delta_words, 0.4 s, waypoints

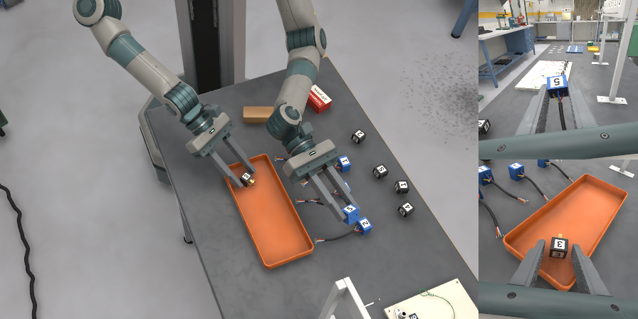R 12 1158 693, 62 61 -50, -62 -1 -78, 46. L 243 1034 527, 53 20 -83, -82 -12 -55, 31. Camera 1181, 0 84 54, 100 0 0

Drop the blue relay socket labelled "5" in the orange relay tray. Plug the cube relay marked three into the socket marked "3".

R right 0 L left 96 down 63 near 16 tipaway 21 ccw 1 tipleft 8 close 10
